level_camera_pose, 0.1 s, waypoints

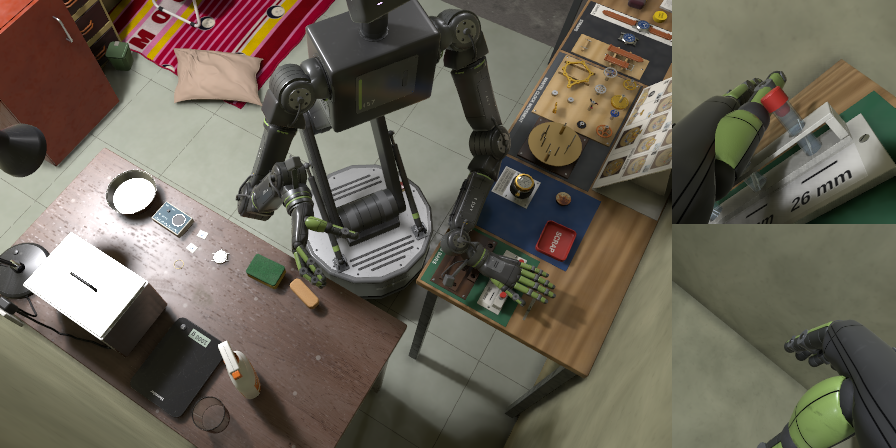R -36 1122 482, 83 7 -56, -55 -6 -83, 96, tips 15 -12 123, 21 106 124, 4 106 125, -13 107 122, -28 104 102. L 430 1547 549, 53 80 -27, -68 60 43, 30, tips 56 -104 74, 27 -144 97, 5 -154 102, -18 -145 97, -40 -123 85. Base. Camera 2338, -3 90 44, 100 3 0
R491781371583507444445494417096t500500500i500500500m500500500r500500500l500500500 L608887387553580473432560543030t500500500i500500500m500500500r500500500l500500500 B500500500

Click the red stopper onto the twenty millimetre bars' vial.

R491781370583507444445494417096 L608891388553580472433560544030i500501500
